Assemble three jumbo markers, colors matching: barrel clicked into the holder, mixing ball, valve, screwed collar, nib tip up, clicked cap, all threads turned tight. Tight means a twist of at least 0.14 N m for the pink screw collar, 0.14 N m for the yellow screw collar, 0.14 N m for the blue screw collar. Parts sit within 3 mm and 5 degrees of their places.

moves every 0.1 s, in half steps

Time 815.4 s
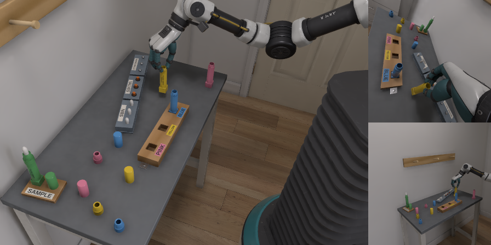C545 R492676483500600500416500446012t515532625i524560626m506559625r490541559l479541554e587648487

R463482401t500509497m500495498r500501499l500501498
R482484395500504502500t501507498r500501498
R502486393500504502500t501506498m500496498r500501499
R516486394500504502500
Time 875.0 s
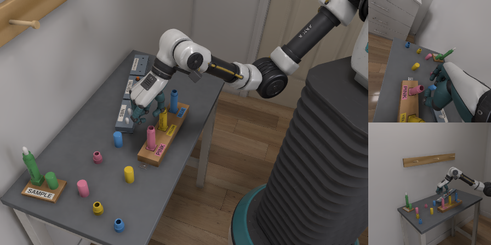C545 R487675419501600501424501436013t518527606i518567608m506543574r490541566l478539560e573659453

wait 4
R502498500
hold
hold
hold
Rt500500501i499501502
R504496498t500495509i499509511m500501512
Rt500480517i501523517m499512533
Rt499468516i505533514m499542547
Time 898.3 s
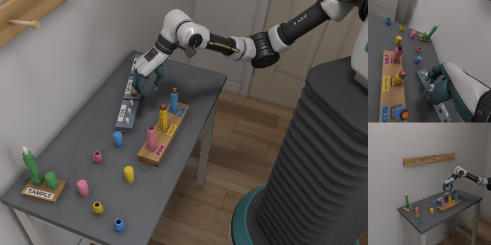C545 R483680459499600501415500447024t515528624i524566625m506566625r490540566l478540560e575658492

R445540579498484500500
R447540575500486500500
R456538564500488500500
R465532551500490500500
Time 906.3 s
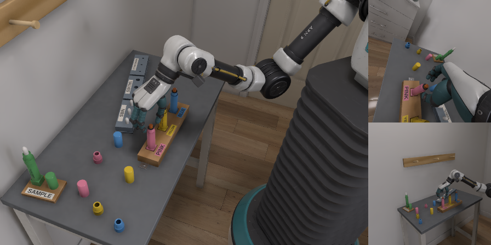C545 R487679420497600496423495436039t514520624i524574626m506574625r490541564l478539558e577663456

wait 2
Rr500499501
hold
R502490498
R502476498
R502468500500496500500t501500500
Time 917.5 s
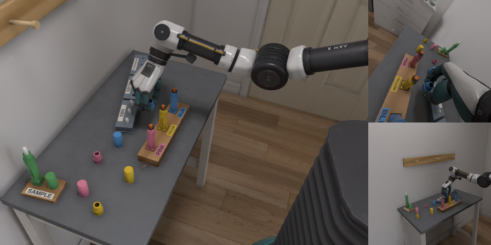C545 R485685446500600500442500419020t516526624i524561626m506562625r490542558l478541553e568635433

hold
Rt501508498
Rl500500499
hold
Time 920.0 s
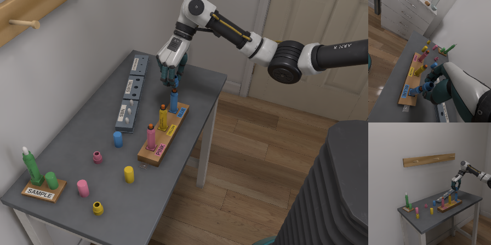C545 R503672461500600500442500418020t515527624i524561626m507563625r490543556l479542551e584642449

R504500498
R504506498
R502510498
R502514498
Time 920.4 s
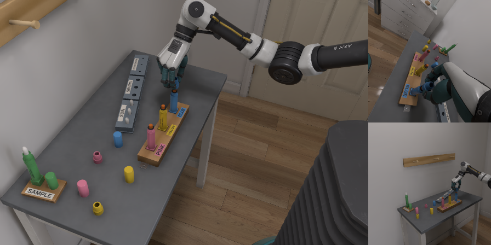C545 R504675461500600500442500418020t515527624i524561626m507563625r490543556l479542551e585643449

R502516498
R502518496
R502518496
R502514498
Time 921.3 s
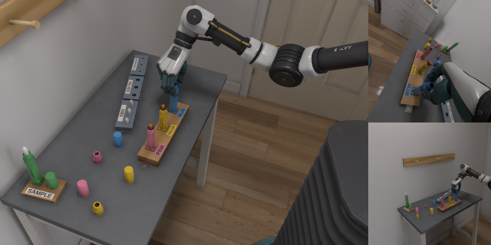C545 R504680461500600500442500418020t515527624i524561626m507563625r490543556l479542551e585644448

R502498498502530500500t501511497m499497499
R502498500502562500500t501512497i499492497
R504498500500590500500
R504498500500604500500
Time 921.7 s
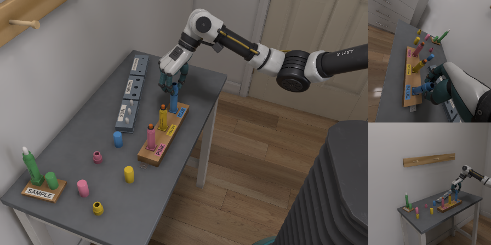C545 R504680461500600500417501444019t514527624i524560625m506563625r490543556l479542551e594651448

R504498498500612500500
R504498498500614500500
R504498498502614500500
R502498498502614500500t502510498m500494498
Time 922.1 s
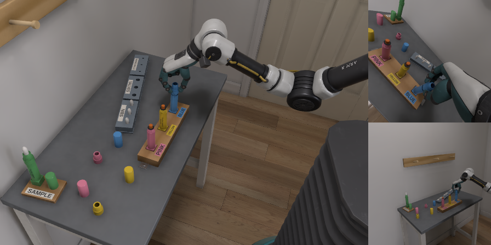C545 R504680461500600499401500517018t514528624i524560625m506564625r490543556l479542551e599661437

R504498498502614500500
R504498498502614500500
R504498498502612498500
R504498498502614498500
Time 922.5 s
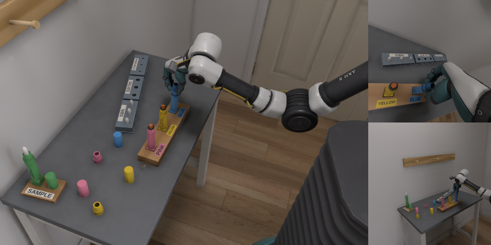C545 R504680461499600499442500581018t515528624i524560625m506564625r490543556l479542551e590662420

R502498498502614498500
R502498496502614498500
R502498496500614498500
R502498496500610500500
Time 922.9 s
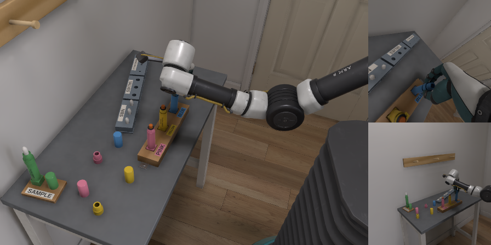C545 R504680461500600500516500599018t515528624i524559625m506564625r490543556l479542551e575651413

R502496498500596500500
R502496496502576500500
R504496498500544500500
R504496498500518500500
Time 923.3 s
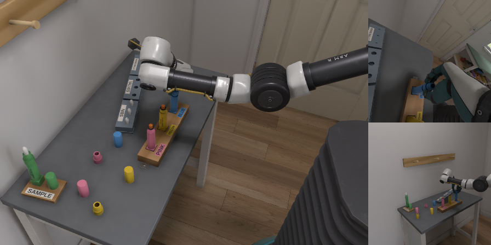C545 R504680461500600500564500577018t515528624i524559625m506564625r490543556l479542551e564637414

hold
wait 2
Rt501507498i499496499m500497499
Rt500502500i500499500m500499500
Rt500498500i500502500m500502500
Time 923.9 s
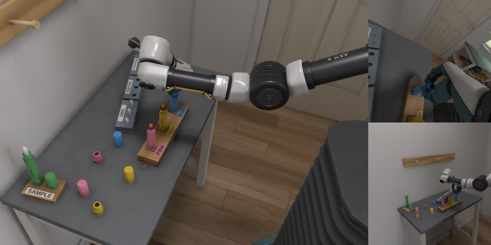C545 R504680461500600500565500576020t515527625i524560625m506564626r490543556l479542551e563637415

Rt500496500i500504500m500504500
Rt500494500i500509500m500507500r500499501l500500501
Rt500493500i500513500m500508500r500498503l500499501
R502496498t500497500i500509500m500505500r500499503l501498505
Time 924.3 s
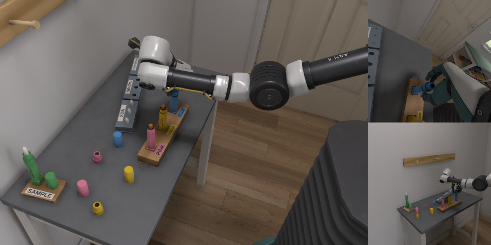C545 R504680461500600500565500576036t515520625i524571625m506571626r490542558l478541552e563637415

Rr500498506l500499503
Rr500499505l500499503
Rr500500504
R502496498500490500500r500500502l500500502
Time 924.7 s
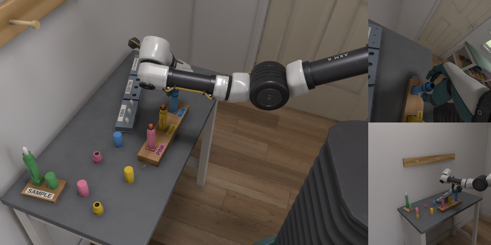C545 R504680461500600500565500576037t515521624i524573625m506572626r490541564l478540556e563637415

R502496498500462500500r500500502l500500502
R502498498500432500500
R504498498500406500500r500500502l500500502
R504496500500392500500
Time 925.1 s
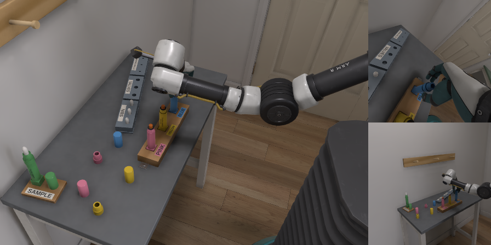C545 R504680461500600500520500598037t515521624i524573625m506572626r490541566l478540558e572648413

R504496500500384500500
R504496500500384500500
R502496500500384502500l501499501
R502496500500382502500
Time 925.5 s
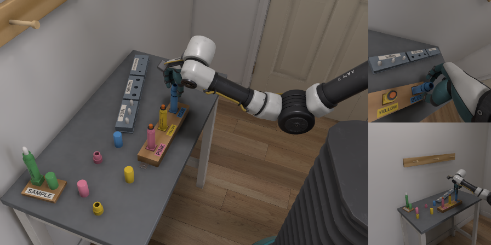C545 R504680461500600500443500582037t515521624i524573625m506572626r490541566l479539559e588661418

R502494500500384500500
R502494500500384500500
R500496500500382500500
R500496498498384500500
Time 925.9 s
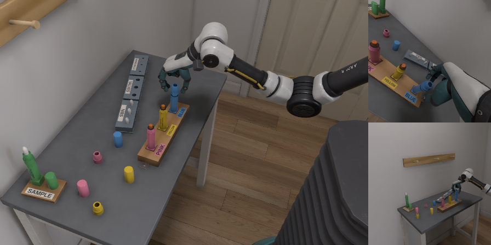C545 R504680462501600501401501515037t515521624i524573625m506572626r490540566l479539560e598662435

R500496498498384500500
R500494498498386500500
R500494500498386500500
R500494500498390500500
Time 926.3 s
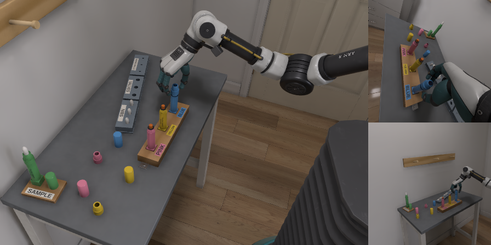C545 R504680462500600501420501441037t515521624i524573625m506572626r490540566l479539560e595652448

R500494500498398500500
R500494498498408500500
R502494496498420500500
R502494496500432500500
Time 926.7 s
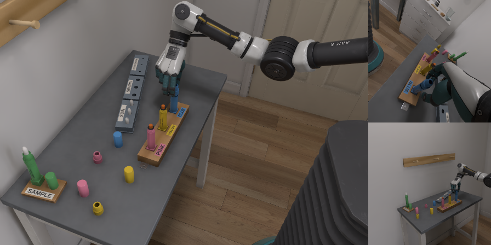C545 R503680462500600500468500405037t515521624i524573625m506572626r490540566l479539560e578638446

R504496498500446500500
R504494498500462500500
R504494496500480500500
hold
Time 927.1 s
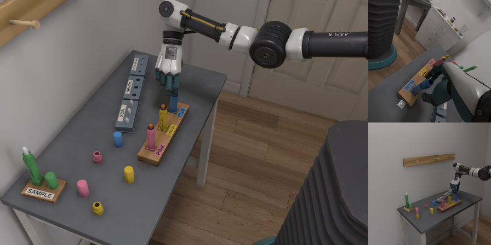C545 R503680462500600499490499400037t515521624i524573625m506572626r490540566l479539560e567625443

hold
R504496496502500500500
hold
R504496496
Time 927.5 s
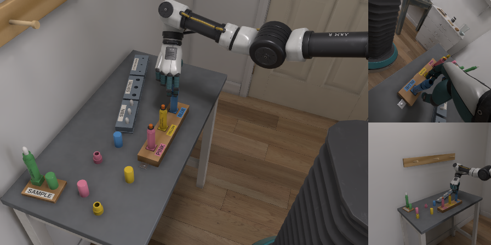C545 R503680462500600500491500400037t515521624i524573625m506572626r490540566l479539560e567625443

hold
hold
R506494497
R508494497
hold
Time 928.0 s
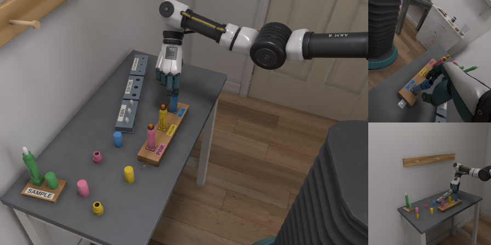C545 R504680462500600500491500400037t515521624i524573625m506572626r490540566l479539560e568626443

hold
hold
R503496492t500505500i499496500m500495500
R505498489
R507498489t500505500i500496500m500495500
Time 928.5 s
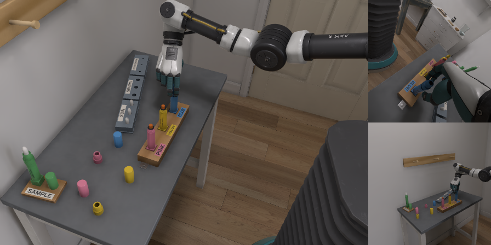C545 R504680461500600500490500400030t515524624i524570625m506569626r490540566l479539560e568627443

Rt500505500i500496500m500494500
Rt500504500i500496500m500495500
Rt500504500i500496500m500494500
Rt500499500i500496500m500499499
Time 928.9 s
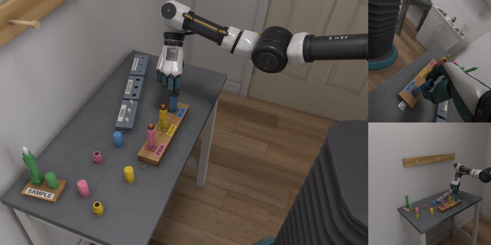C545 R504680460500600500491500400022t515527625i524565625m506564626r490540566l479539560e569629443

Ri500496500
R504496498500504500500t500503499i499500500m500497499
R502496500500524502500t500509498i500499499m500495499r500500498l500500499
R502496500500548502500t500510498r500500497l500500497
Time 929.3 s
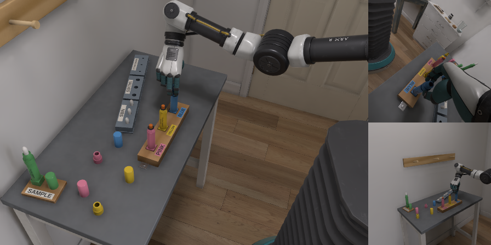C545 R504680461500600500480500402021t515528624i524565625m506562625r490541566l479539559e571631444

R504498500500566500500t500510498i500497499m500496499l501500497
R504496498500580500500t501510498i499496499m500495498r500500497
R504496498500592500500t502510497i499495499m500494497r500500497l501501497
R504496496498602500500t503511497m500493497
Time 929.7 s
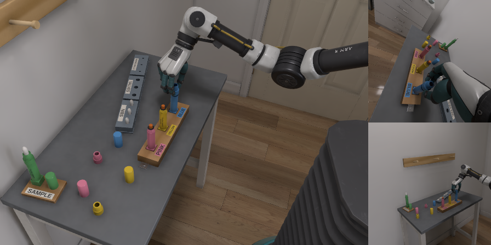C545 R504680461500600501430501428019t514529624i524564625m506563625r490540562l479539555e588646448

R504496496498608500500r500500497l500500498
R504496496500612502500t503512497r500500497l500500498
R502496496500616502500l500500498
R502496496500618500500r499501497l500501498
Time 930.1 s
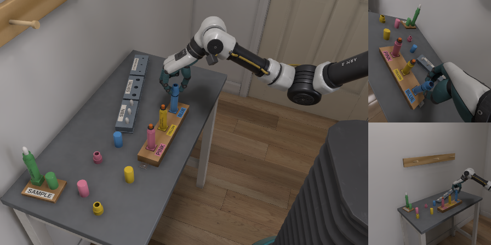C545 R504680461499600499400499497019t514529624i524564625m506563625r491540559l479540553e600658444

R502496498500618500500
R502496498502618498500
R500496496502618498500r500501499l500501499
R500496496502618498500
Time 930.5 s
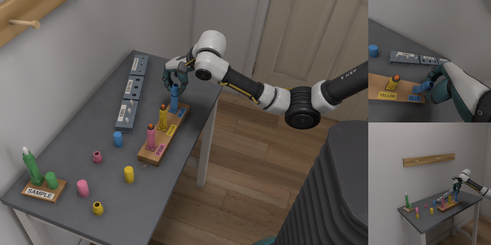C545 R504680461499600499429500570019t515529624i524564625m506563625r490541557l479541552e595664425

R500496496502620498500
R500496496502618498500r500501499l500501499
R500496496502618496500
R500496496500616496500
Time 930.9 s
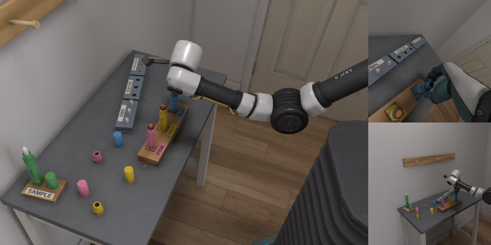C545 R504680461499600499502501600019t515529624i524564625m506562625r490542556l478542551e581657414

R500496496500612498500
R500496496500600498500
R502494496500582498500
R504494498500550498500
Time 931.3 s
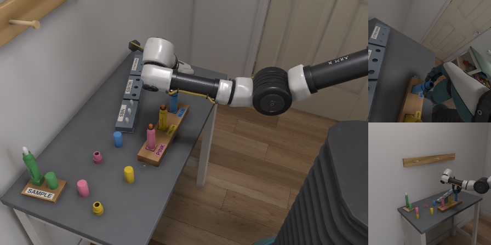C545 R504680460499600500561501579019t515529624i524564625m506562625r490542556l478542551e566640414

R504494498502522500500t502508498i499497499m500495498r500501500
hold
R502494498500500500500l500500501
hold
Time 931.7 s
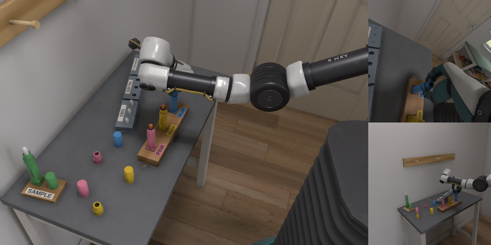C545 R504680460500600500565500576020t516529624i524565625m506562625r490543556l478542551e564637414

hold
Rt501505499i500498500m500497499
Rt500501500i500499500m500499500
Rt500498500i500502500m500502500
R502496498t500496500i500504500m500504500l500500499
Rt500493500i500508500m500509500r500499501l500499501
Rm500509500r500500503l500500503
